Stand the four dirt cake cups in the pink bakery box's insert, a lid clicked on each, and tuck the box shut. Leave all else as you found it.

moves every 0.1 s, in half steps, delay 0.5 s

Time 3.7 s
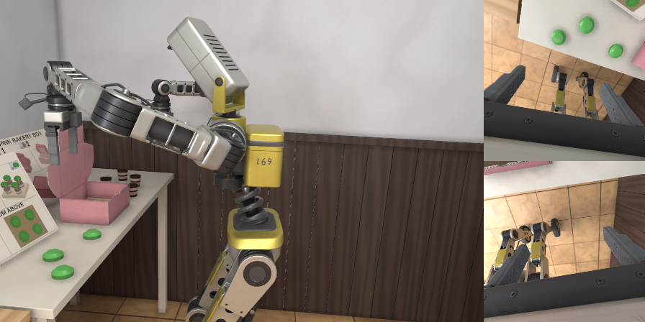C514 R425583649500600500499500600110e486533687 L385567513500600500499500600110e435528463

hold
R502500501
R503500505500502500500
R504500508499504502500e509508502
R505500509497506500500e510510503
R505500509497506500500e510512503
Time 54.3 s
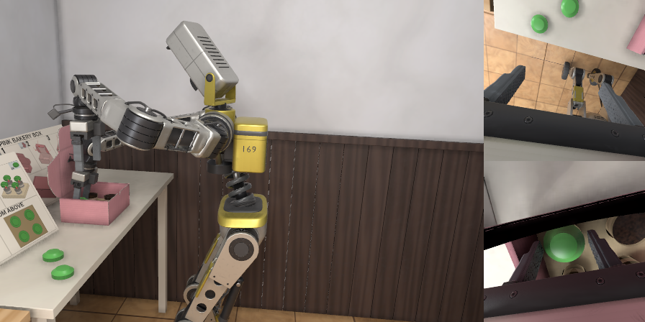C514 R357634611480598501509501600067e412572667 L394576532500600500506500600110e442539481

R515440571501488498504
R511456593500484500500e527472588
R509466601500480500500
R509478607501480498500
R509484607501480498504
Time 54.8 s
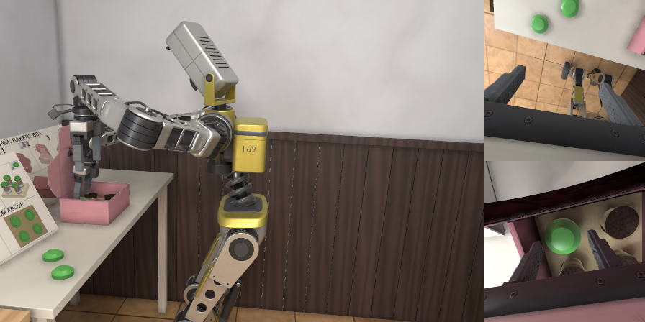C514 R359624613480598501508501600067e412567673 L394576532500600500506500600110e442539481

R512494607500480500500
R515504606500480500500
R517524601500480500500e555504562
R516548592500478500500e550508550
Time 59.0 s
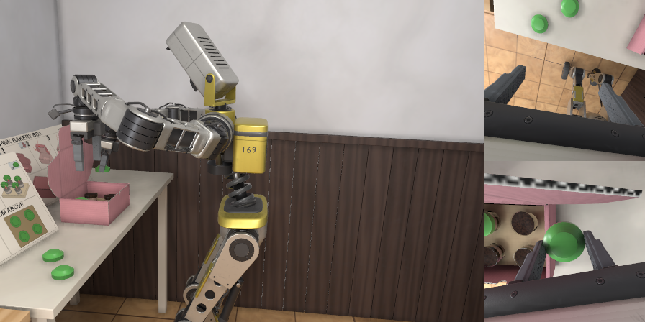C514 R363614652479598498488500599056e425562701 L394576532500600500506500600110e442539481

hold
hold
hold
hold
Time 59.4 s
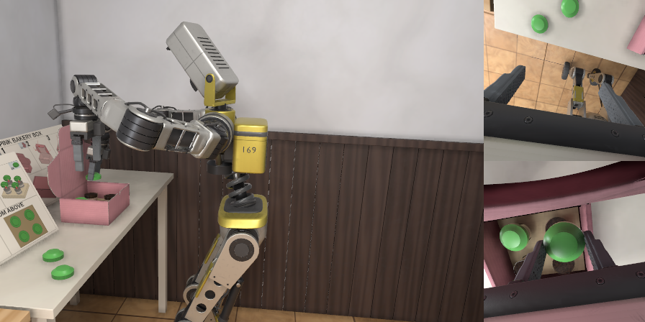C514 R360620635480598502506500600056e418566689 L394576532500600500506500600110e442539481

R499522502502500514500
R499542502502500527500
R503546500501500524500
R500534500500500513500
R497518500
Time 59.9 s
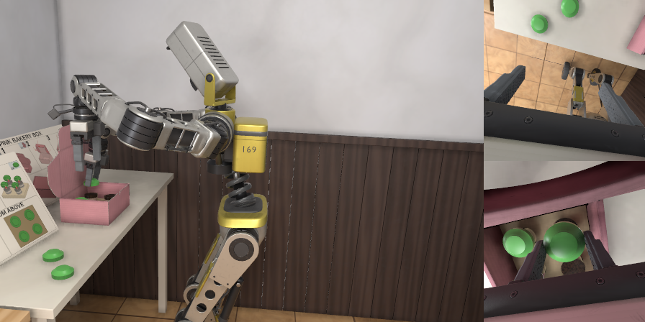C514 R360622634479598502509500600056e418566688 L394576532500600500506500600110e442539481

R493506502501500498500
R493506502500500487500
R496508499497500478500
R498512499497500478500
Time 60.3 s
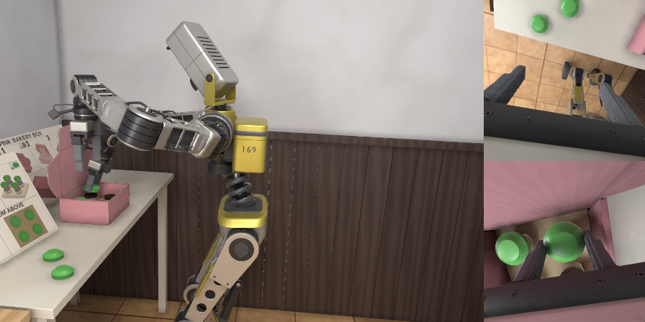C514 R360630634465594503509500600056e420571691 L394576532500600500506500600110e442539481

R501514498498500483500
R500518500500500490500
R499522502
R500524500
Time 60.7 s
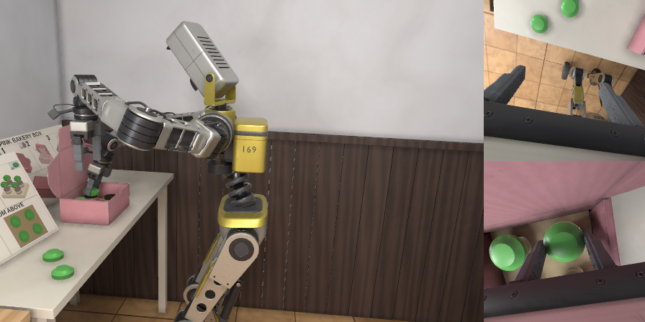C514 R358632634470595503509500600056e419571688 L394576532500600500506500600110e442539481

R502522501
R502512501
R503500502
R502492501
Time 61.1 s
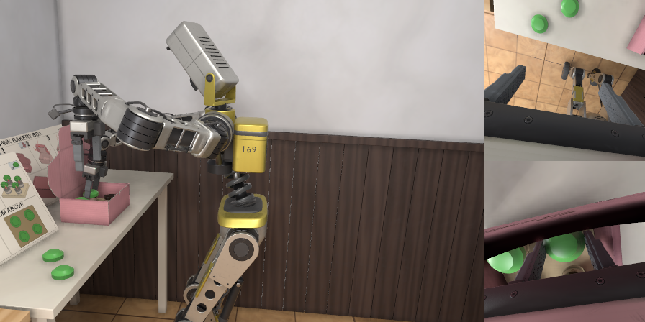C514 R358634634480598502509500600056e418572685 L395576532500600500506500600110e442539481

R502486501
R500488500
hold
hold
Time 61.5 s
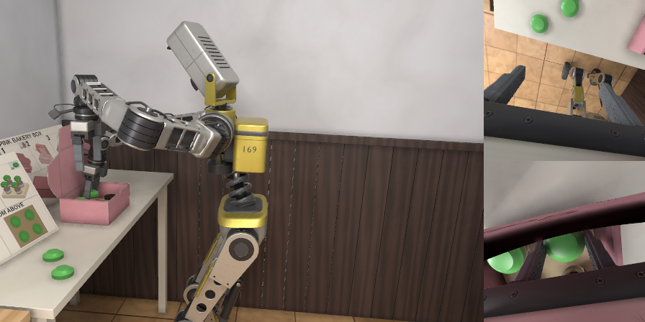C514 R358634634480598502509500600056e418572686 L395576532500600500506500600110e442539481

R498482499
R498466499e498478503
R500462500e498478503
R500472500e501482506
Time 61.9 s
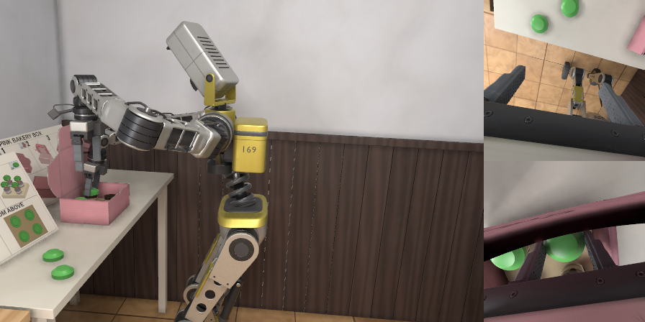C514 R359632634481598502509500600056e418571686 L394576532500600500506500600110e442539481

R500484500498500499500e500492503
hold
R500500500500500500500
hold
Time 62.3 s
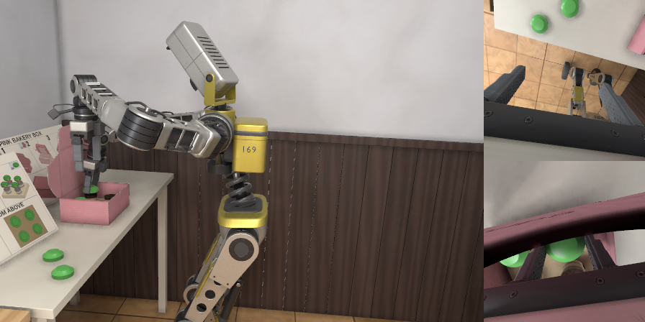C514 R358627634480598502509500600056e417568687 L394576532500600500506500600110e442539481

R500504500500500503500
R503516500503500515500
R506530499504500527500
R506532499501500524500
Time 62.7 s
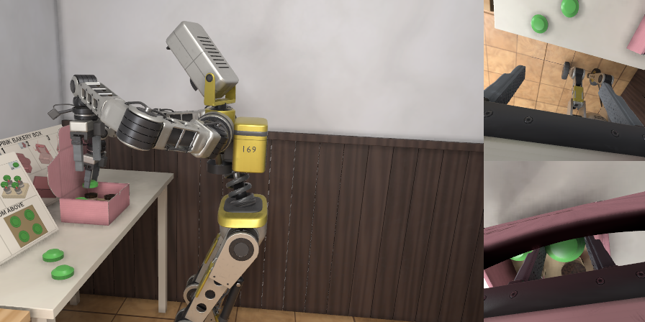C514 R358624634481598501509500600056e417567687 L394576532500600500506500600110e442539481

R503528500500500516500
R497518500
R494508501500500500500
R494506501499500489500
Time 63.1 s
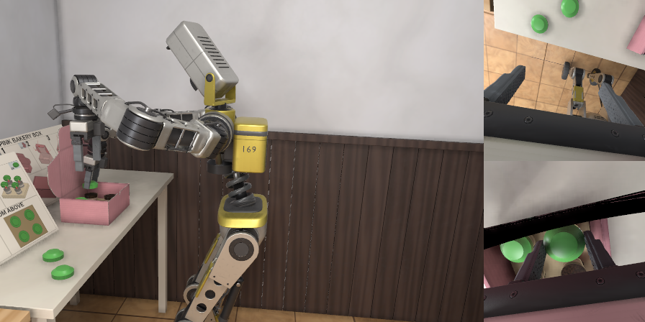C514 R359627634474596503509499600056e419569689 L394576532500600500506500600110e442539481

R497508500497500478500
R500512500497500475500
R500514500499500482500
R500520500499500492500
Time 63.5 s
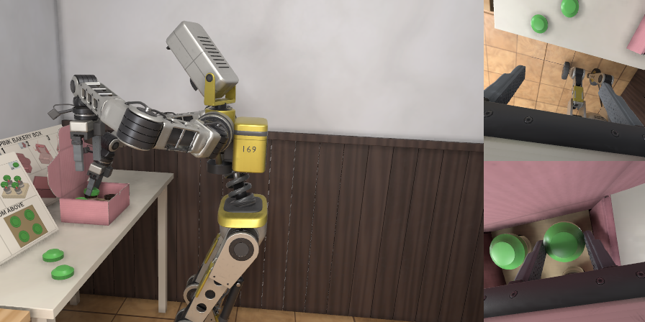C514 R359632634464593503509500600056e420571690 L394576532500600500506500600110e442539481

R497528500
R499530502
R499526502
R499514502
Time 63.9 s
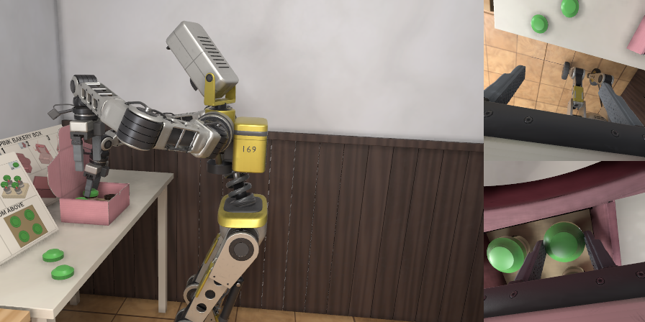C514 R358634634478598502509500600056e418571686 L394576532500600500506500600110e442539481

R502502501e497494500
R500492500e497490500
R500486500e497488500
R500486500
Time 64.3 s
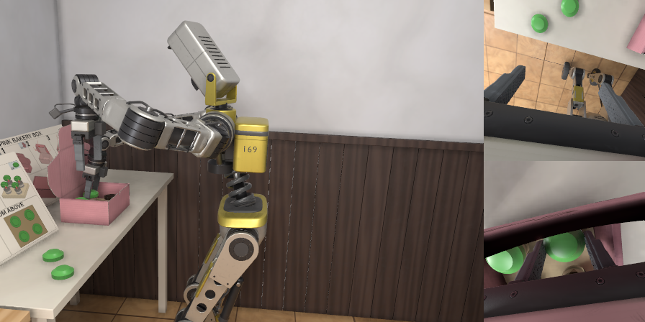C514 R358634634480598502509500600056e418572685 L395576532500600500506500600110e442539481

hold
hold
hold
R501506498
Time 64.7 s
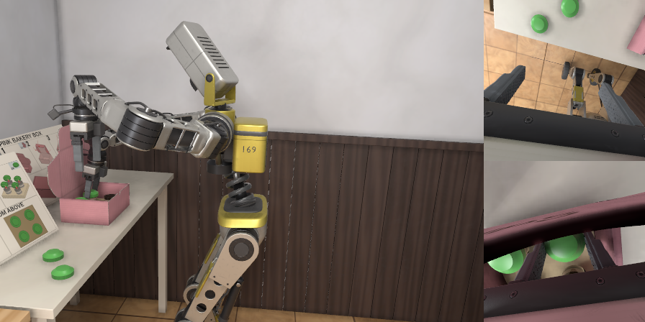C514 R358634634481598502509500600056e417570686 L394576532500600500505500600110e442539481

R503512500
R503512500
R502504501500500500511
hold
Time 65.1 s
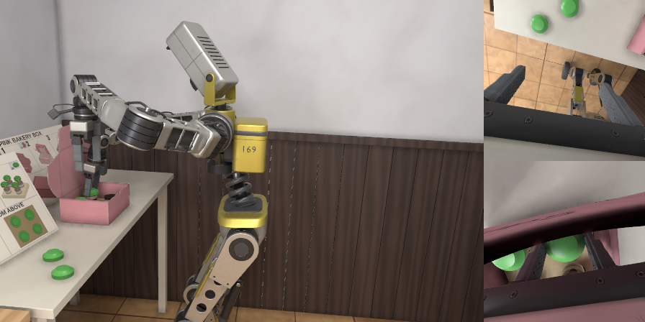C514 R358632634480598502509500600056e418570686 L394576532500600500506500600110e442539481

hold
hold
hold
hold
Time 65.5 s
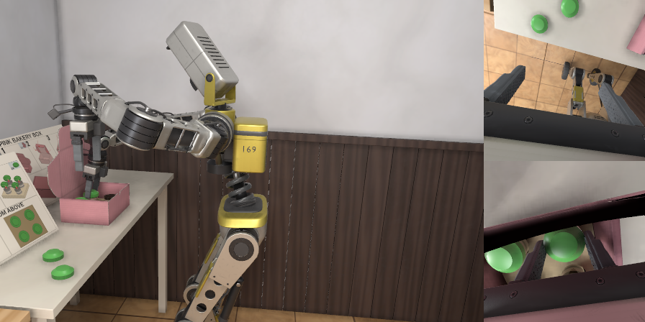C514 R359634634480598502509500600058e418571686 L394576532500600500506500600110e442539481

R505464497 L494534485500498503495
R514432496 L485572470499494507489
R533430513 L483592461500492510500
R554452538 L483596461500492510493
R565470559 L481596462500494510500e531532481
R568484572 L483598461500494510494e527526486
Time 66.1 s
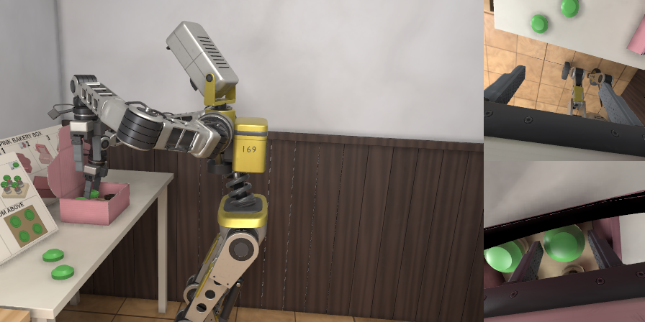C514 R359632634480598502509500600067e418570687 L394578531499600500505500600105e443540480

R569492578 L481598459501492511500e526526487
R570492579 L481598459501492511494
R570492579 L481596459498492512500
R570492579 L483594461498492512496
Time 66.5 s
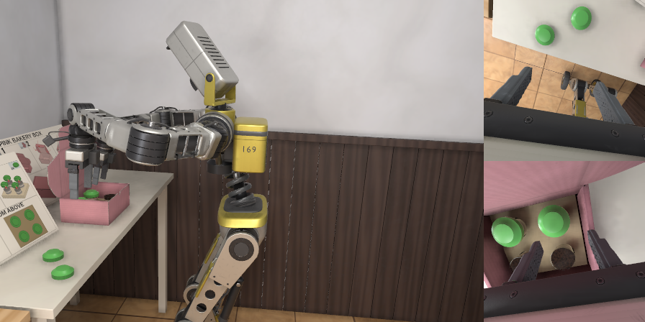C514 R369620641480598501509500600067e424565698 L390599523492600500500500600092e449548476

R571492577 L483580466500494510500
R568492575 L487562474499496507500
R557494563 L493534487
R543496549
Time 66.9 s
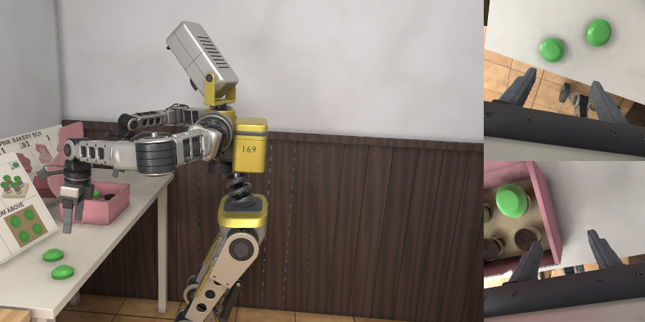C514 R384617658480598502509500600067e439563714 L386621514485599499494500600080e453554474

R524498527
hold
R500500500 L498500499500498500500
hold
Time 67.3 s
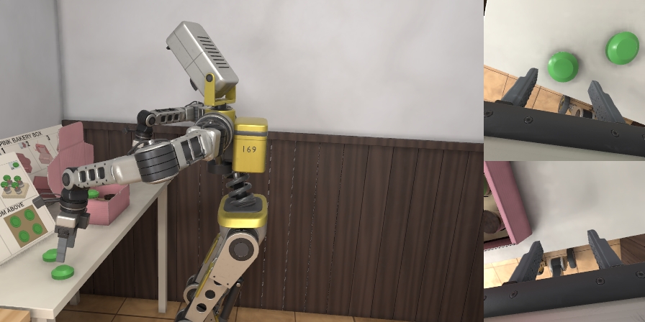C514 R398616674480598501509500600067e459561725 L384634508480598498491500600076e453557474

hold
L499520502
L496538502
L494544501
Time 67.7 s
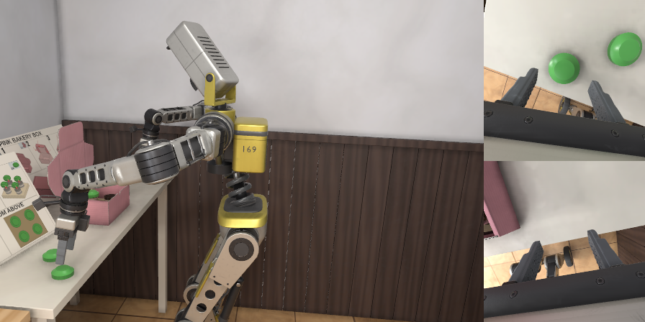C514 R401615677480598502509500600067e463560727 L383634508480598498490500600076e453557474

L493538499
L494534501
L496532499e485500506
L498520499
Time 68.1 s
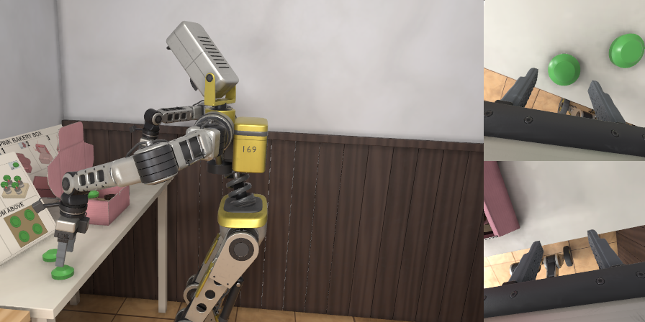C514 R401615677480598502509500600067e463560727 L383638508480598498490500599076e451558475

hold
hold
L500498500502500501468
hold
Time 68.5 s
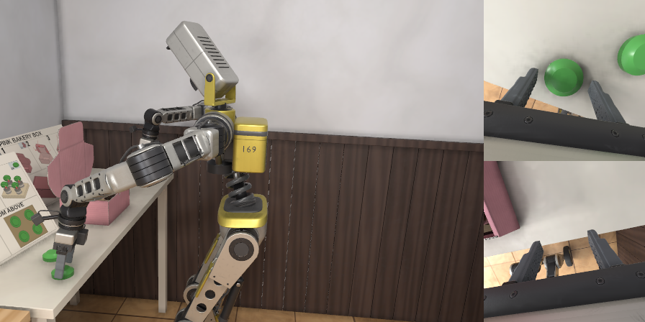C514 R401615677480598502509500600067e463560727 L382646508480598498490500599076e448559476

L499500502500500500500
hold
L500500500
hold
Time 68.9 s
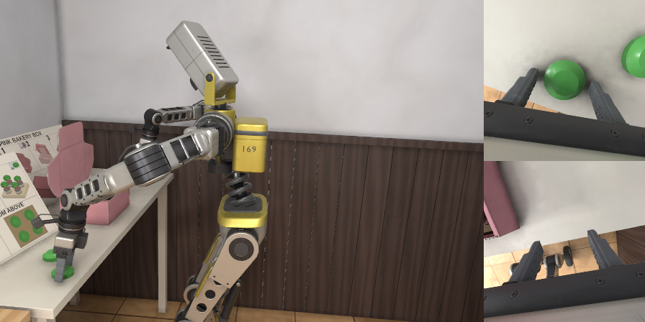C514 R401615677480598502509500600067e463560727 L382647508479598498490500599064e448559476

hold
hold
L499462507
L499428520
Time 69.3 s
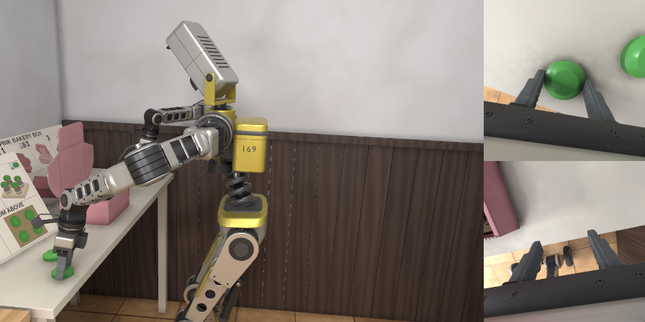C514 R401615677480598502509500600067e463560727 L382647508479598498490500599056e447559476

L499424550500504500500
L498438580500506500500
L495450596498506499500
L497458600500506497500e440482534
L498464603501506498500e439478538
Re499494502 L498468606502506501500e435480546
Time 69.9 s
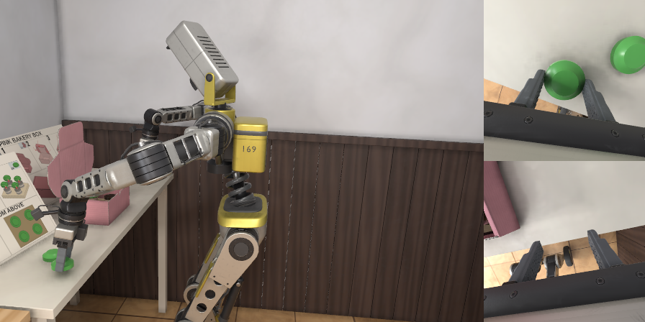C514 R401615677480598502509500600067e463560727 L382637511479598498490500599056e449556476

L498472606500506500500e432482556
L497478607500506500500
L497486607500506500500
L497490610502506501500
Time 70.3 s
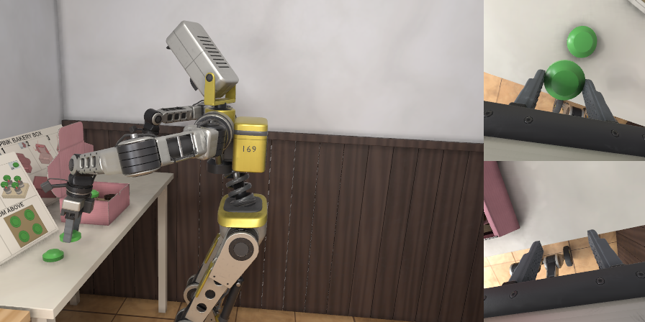C514 R401615677480598502509500600067e463560727 L381626532480598499495500600056e437553482

L497496610503506500500
L497500610503506500500
L497502610500506500500
L497502610500506500500
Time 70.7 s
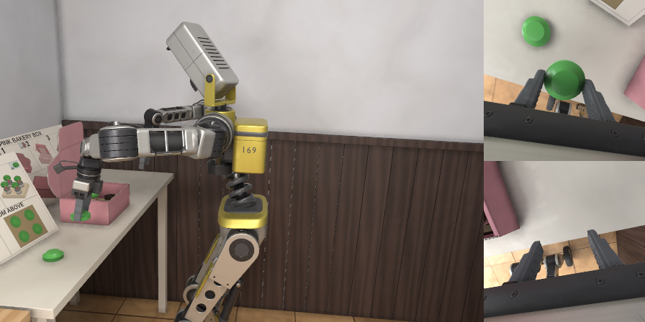C514 R401615677480598502509500600067e463559727 L380621555479598499499501600056e422549496

L498504608500506500500e467500599
L496506604502506501500
L496508592502506501500
L498508570
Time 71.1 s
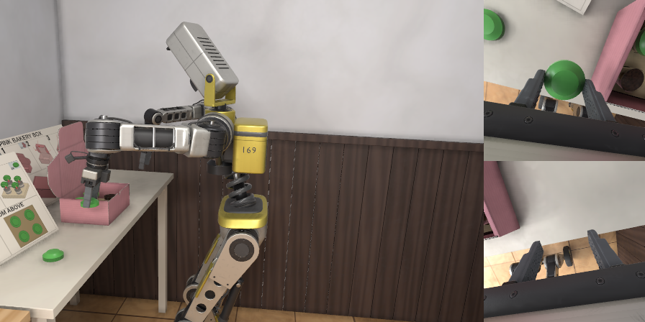C514 R401615677480598502509500600067e463559727 L379620579480598501504500600056e410550514

L499504537
hold
L500500500
hold
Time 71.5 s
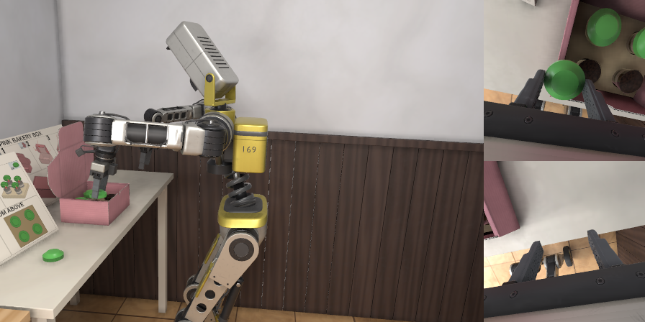C514 R401615677480598502509500600067e463559727 L378621602480598501508500600056e404551535

L500504500500500503500
L498522499500500516500
L500540497503500528500
L503542500503502525500
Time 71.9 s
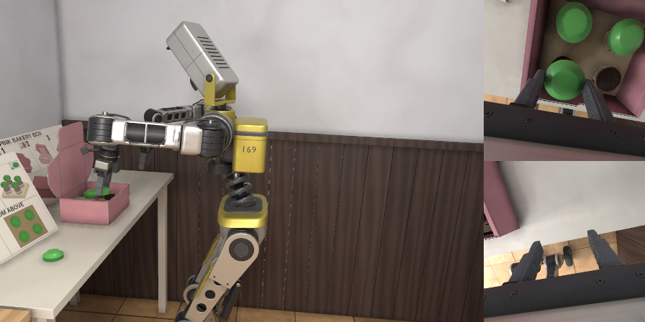C514 R401615677480598502509500600067e463559727 L378622609480598502509500600056e404552539

L502534501503500515500
L496520502502500507500
L492508501500500500500
L493504499497500488500
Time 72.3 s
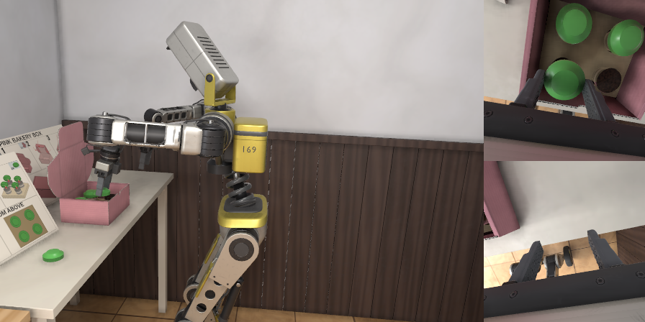C514 R401615677480598502509500600067e463559727 L377625609472596502509500600056e403553539

L497508500496500476500
L500512500499500476500
L500514500501500483500
L500518500499500492500
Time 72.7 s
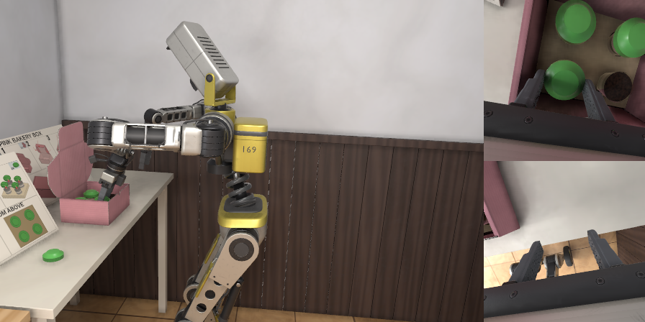C514 R401615677480598502509500600067e463559727 L377631609462593504509499600056e403555540

L497524500
L498526499
L498522499
L501512498
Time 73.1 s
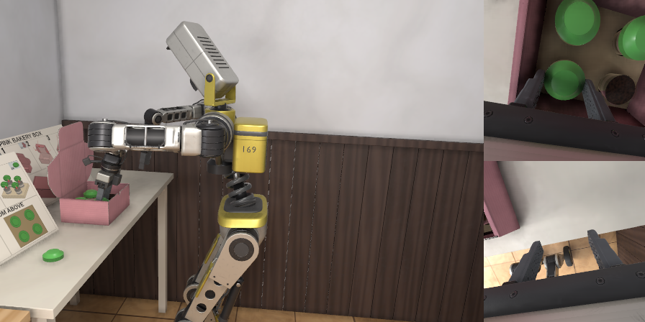C514 R401615677480598502509500600067e463559727 L377633609476597503509499600056e403558541

L501498498
L501484498
L501470498
L500474500
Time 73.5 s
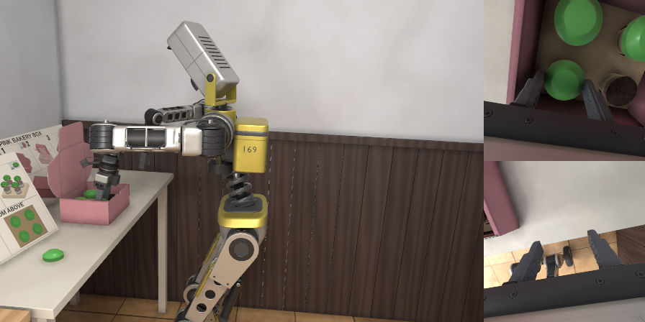C514 R401615677480598502509500600067e463559727 L376634609478597502509500600056e403558541

hold
L500498500
hold
L500500500
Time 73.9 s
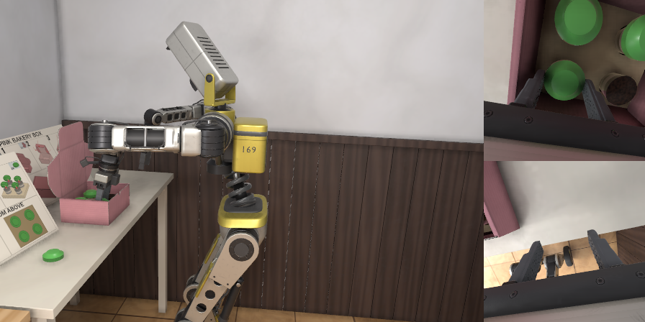C514 R401615677480598502509500600067e463559727 L376632609479598502509500600056e403556541

L500508500
L503518500
L503520500
L501518498
L500512500
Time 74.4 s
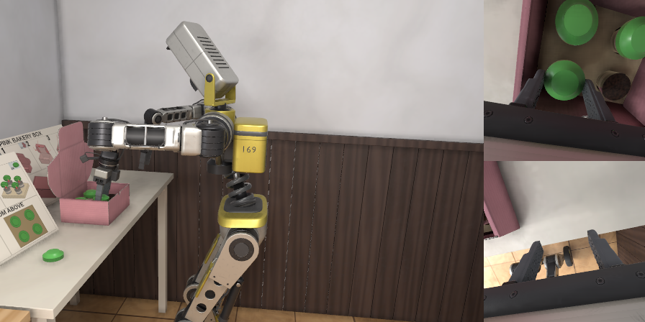C514 R401615677480598502509500600067e463559727 L377630609479598502509500600056e403556541

L500506500500500500511
hold
hold
hold
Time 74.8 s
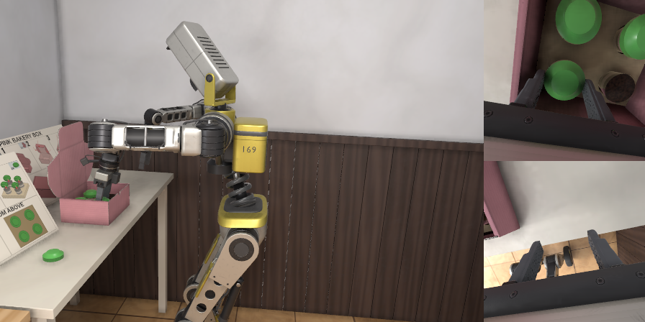C514 R401615677480598502509500600067e463559727 L377633609478598502509500600056e403558541

hold
hold
L502460504
L502424501
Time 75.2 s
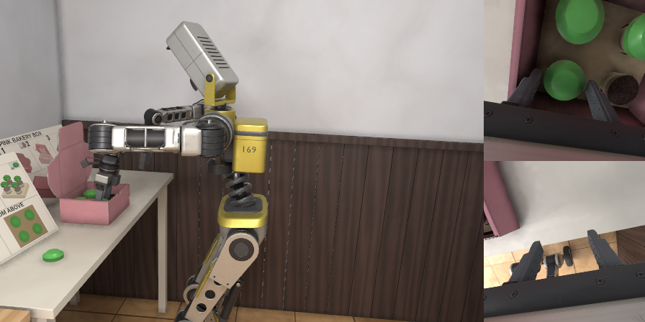C514 R401615677480598502509500600067e463559727 L377634609478598502509500600067e403558541

L495424471500498500500
L488446432501496498503
L485462406501494498500
L485472396500492500500
L487480395498492499500
L486484392498494499503e534486415
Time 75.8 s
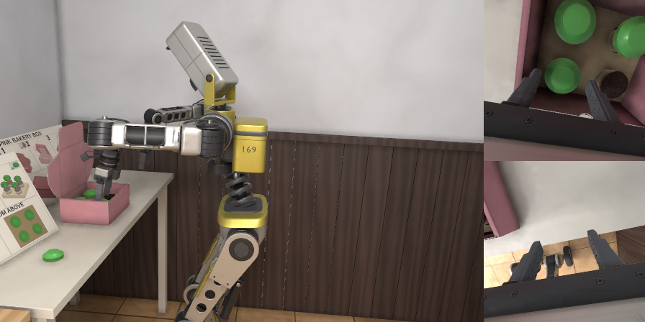C514 R401615677480598502509500600067e463559727 L377624609478598502509500600067e404552537

L485488391498494499500e539488419
L483492392500492500500
L485498394500492500500
L486506392498492499503
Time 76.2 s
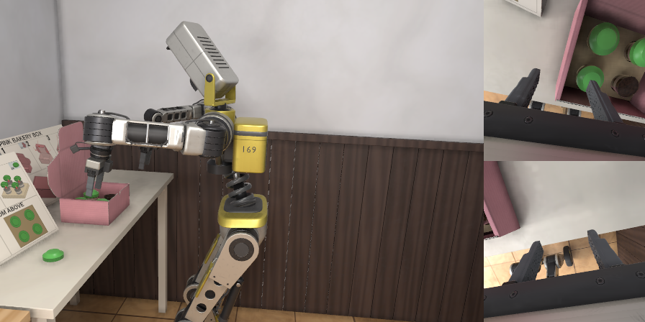C514 R401615677480598502509500600067e463559727 L374616588478598502504499600070e409548518

L487522395498492499500
L486540402498492499500
L487560413499492502500
L490572426499492502500
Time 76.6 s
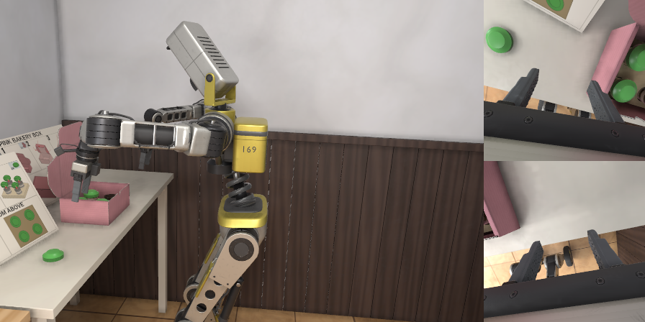C514 R401615677480598502509500600067e463559727 L371614565479598501499499600073e418547500

L492570445498494499500e513520487
L494558462498496499500e502516497
L497534482e501510498
Le501504498
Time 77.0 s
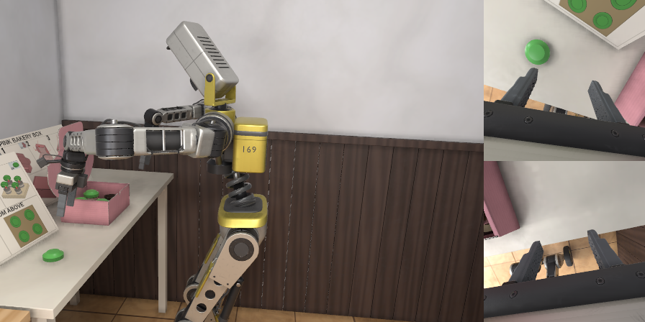C514 R401615677480598502509500600067e463559727 L368620543479598499493499600076e427552490

hold
hold
L497520500
L493538499
